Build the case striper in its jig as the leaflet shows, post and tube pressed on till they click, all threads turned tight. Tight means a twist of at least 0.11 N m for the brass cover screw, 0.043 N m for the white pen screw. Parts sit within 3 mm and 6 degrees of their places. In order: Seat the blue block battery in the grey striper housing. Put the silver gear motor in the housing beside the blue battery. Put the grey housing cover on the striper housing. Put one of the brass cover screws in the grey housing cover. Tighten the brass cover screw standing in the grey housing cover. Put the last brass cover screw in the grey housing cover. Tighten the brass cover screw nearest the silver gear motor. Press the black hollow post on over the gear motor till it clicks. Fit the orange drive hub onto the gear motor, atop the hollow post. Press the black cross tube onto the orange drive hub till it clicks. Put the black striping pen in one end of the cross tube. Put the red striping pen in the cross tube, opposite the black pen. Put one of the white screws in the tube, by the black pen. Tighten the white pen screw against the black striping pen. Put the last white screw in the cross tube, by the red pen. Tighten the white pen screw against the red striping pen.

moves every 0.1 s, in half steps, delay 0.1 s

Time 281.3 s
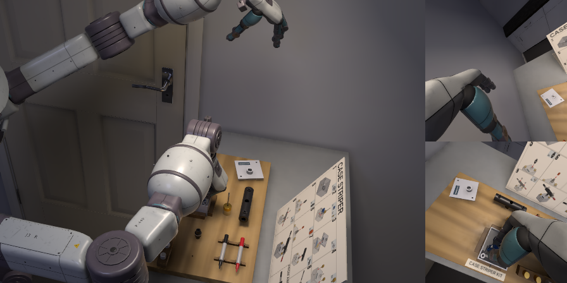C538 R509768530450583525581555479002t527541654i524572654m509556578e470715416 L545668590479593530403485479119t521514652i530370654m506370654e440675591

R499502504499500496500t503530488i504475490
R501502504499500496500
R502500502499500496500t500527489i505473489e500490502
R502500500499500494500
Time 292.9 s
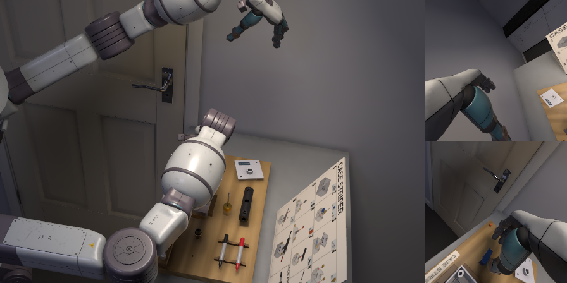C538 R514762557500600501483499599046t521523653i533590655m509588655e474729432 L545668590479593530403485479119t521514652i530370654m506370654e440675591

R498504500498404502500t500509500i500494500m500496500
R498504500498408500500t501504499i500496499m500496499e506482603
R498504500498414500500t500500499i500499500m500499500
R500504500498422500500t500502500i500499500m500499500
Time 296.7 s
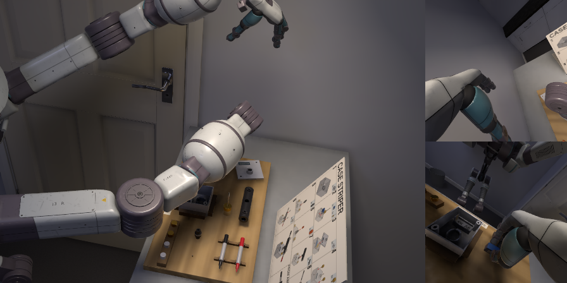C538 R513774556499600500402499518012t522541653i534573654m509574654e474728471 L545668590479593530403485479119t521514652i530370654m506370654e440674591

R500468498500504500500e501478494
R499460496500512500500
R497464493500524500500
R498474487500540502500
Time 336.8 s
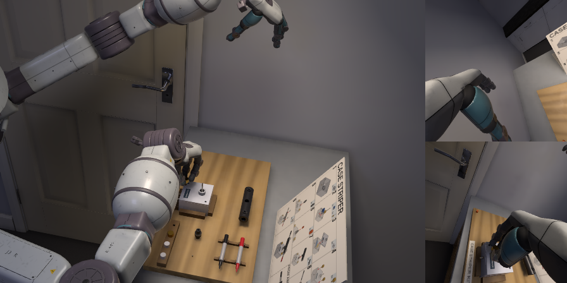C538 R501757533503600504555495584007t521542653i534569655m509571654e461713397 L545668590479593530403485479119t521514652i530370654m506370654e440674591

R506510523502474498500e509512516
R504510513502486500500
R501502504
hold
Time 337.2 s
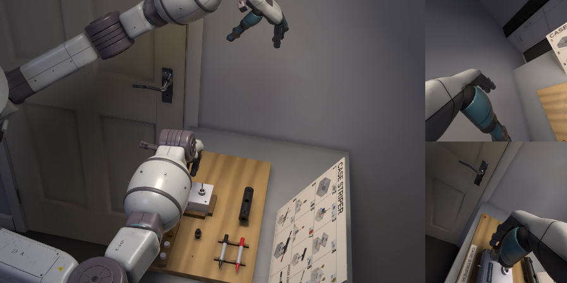C538 R502759538503600506537493593007t521542653i534569655m509571654e464716400 L545668590479593530403485479119t521514652i530370654m506370654e440674591

hold
R500504498502500500500
R501508496504500501500
R501510496506500501500
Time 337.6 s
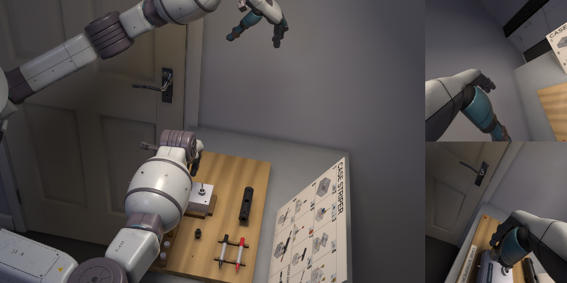C538 R502759538502600507536492593007t521542653i534569655m509571654e464717400 L545668590479593530403485479119t521514652i530370654m506370654e440674591

R501510496
R500512498
R500510500
R500510502
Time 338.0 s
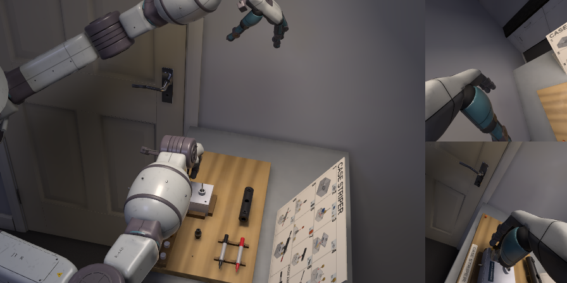C538 R503761537502599510536490593007t521542653i534569655m509571654e463719398 L545668590479593530403485479119t521514652i530370654m506370654e440674591

R500510500
R500512500i498493497m500497499
R500512500
hold
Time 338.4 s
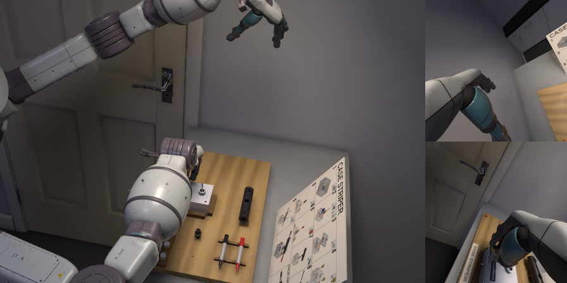C538 R503764537502599510536490593007t521542653i534569655m509571654e463720398 L545668590479593530403485479119t521514652i530370654m506370654e440674591

R500504500
hold
hold
R500502500500522498500
R498502500500546498500
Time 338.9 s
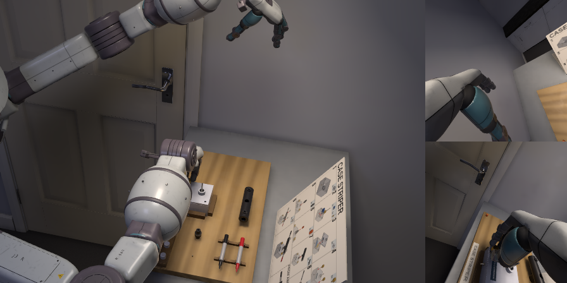C538 R503764537502600510536490593007t521543653i534569655m509571654e463721398 L545668590479593530403485479119t521514652i530370654m506370654e440674591

R498502502500564500500
R500502502500574500500
R500500502500580498500
R500500502500588498500
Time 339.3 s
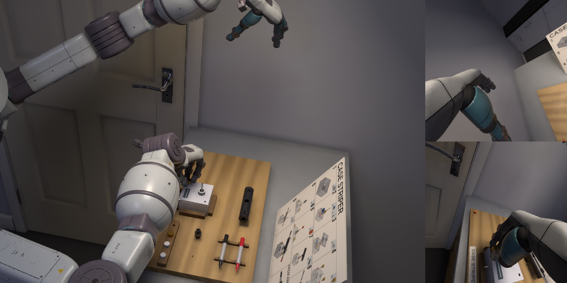C538 R502765537505600508569491571007t520543653i534569655m509572654e464718401 L545668590479593530403485479119t521514652i530370654m506370654e440674591

R499500504500594498500t504509498i498494498m500495498
R499500504500604498500e537480610
R501500504498610498500e537474635
R501500506498614500500e527436645
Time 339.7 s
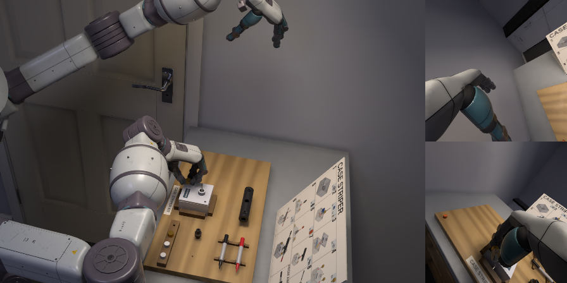C538 R502765538508600504599491514007t521543653i534570655m509571654e470716416 L545668590479593530403485479119t521514652i530370654m506370654e440674591

R501502504496614499500e508392648
R501500504496614499500e491368651
R502500502496612499500e476372646
R502500500496596499500e470398621
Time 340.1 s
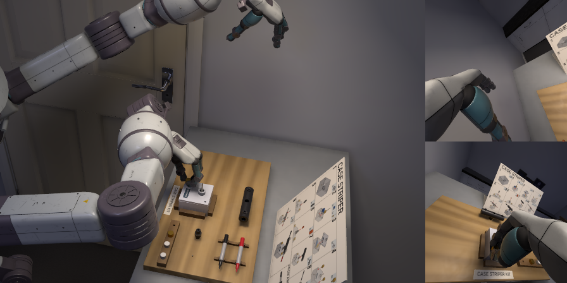C538 R502765538508600497579492440007t522542653i533569655m509571654e472698444 L545668590479593530403485479119t521514652i530370654m506370654e440674591

R502500498496574499500e473432591
R502500498498544500500e482462554
hold
R500500498
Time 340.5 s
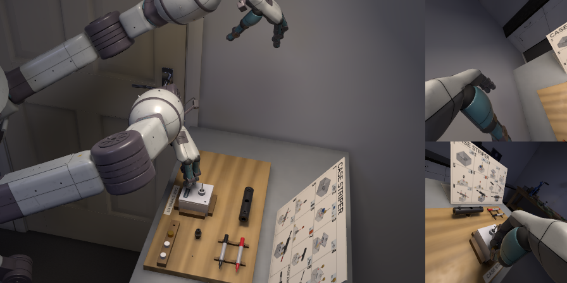C538 R502765539506600492537490408007t522542653i533569655m509571654e467683462 L545668590479593530403485479119t521514652i530370654m506370654e440674591

Rt501510497i499494498m500497499
Rt501508497
R500500498500496500500t500504499i500498499m500499499
R500500498500488500500t500500501i499500500m500500499
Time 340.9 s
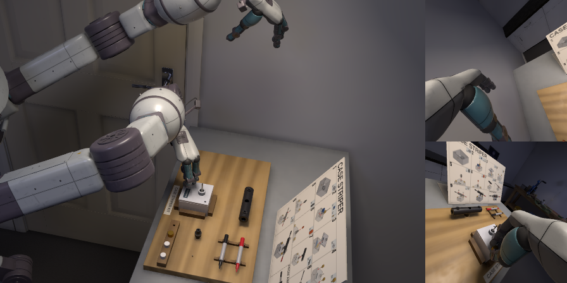C538 R502765538505600492536490407007t522542653i534569655m509571654e467682463 L545668590479593530403485479119t521514652i530370654m506370654e440674591

R500496498502472502500t500499500i500501500m500501500
R500494498503456507500i500501500m500501500
R500492498504430509500t500500499i500501500m500501500e495480428
R501494496506406509500t500499500i500502500m500503500e492480399
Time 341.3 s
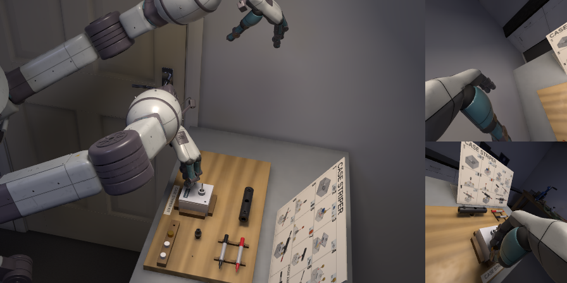C538 R502764538505600494552492415011t522540653i534571655m509572654e467681458 L545668590479593530403485479119t521514652i530370654m506370654e440674591

R499496496507392507500t500497500i499504500m500505500
R499498496503388505500i500503500m500503500e489504370
R500500498504388501500i500503500m500502500e485514369
R500500498504388501500t500501500i500503500
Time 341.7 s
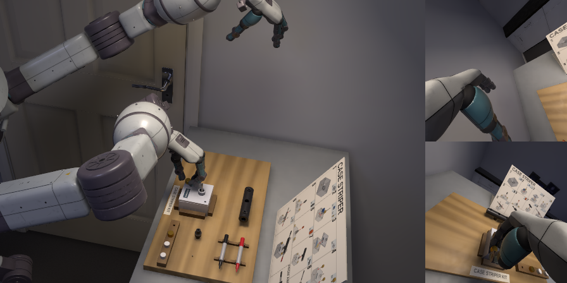C538 R502764538502600498595498470017t522537653i533574655m509576654e465679437 L545668590479593530403485479119t521514652i530370654m506370654e440674591

R498500498504392501500e482540375
R501500496504398501500m500501501e480538395
R500500498504408501500e480522421
R502500498504422501500t499501500
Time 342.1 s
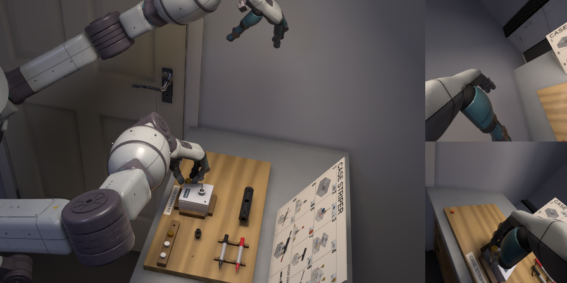C538 R502764538502600500590498544018t522538653i533577655m509577654e462684414 L545668590479593530403485479119t521514652i530370654m506370654e440674591

R502498500504430501500e493530458
R502500500504434503500
R502500498504436503500
R502500500504436503500e515580482
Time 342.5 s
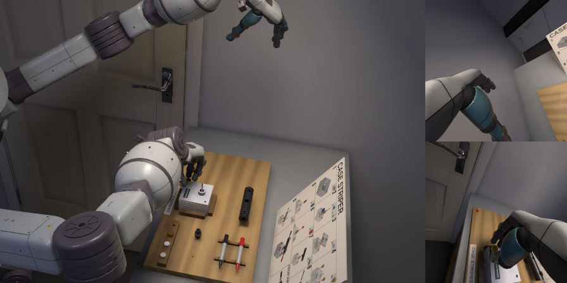C538 R502763538502600502556497583018t521539653i533577655m509577655e460690405 L545668590479593530403485479119t521514652i530370654m506370654e440674591

R502500500502436502500e523602494
R502502500502432502500
R502502500502428502500
R502502502502424502500
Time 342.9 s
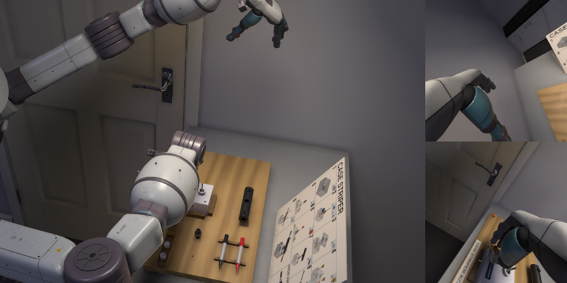C538 R503763537500600503514497599018t521539653i533577655m509577655e464707403 L545668590479593530403485479119t521514652i530370654m506370654e440674591

R502500502500416502500e531554565
R502500502500406502500
R501500504500398502500e532530601
R499502504498392502500
